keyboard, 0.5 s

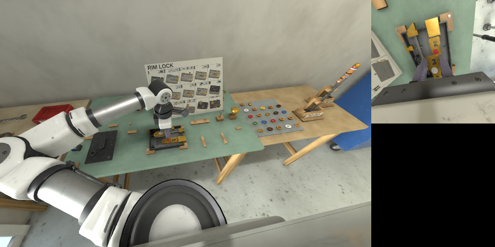R -85 473 348, 0 100 1, 17 1 -99, 30. Base. Head -10 50. Camera 550, 0 76 64, 100 0 0

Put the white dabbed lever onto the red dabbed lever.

> d24 f29 s5 x30
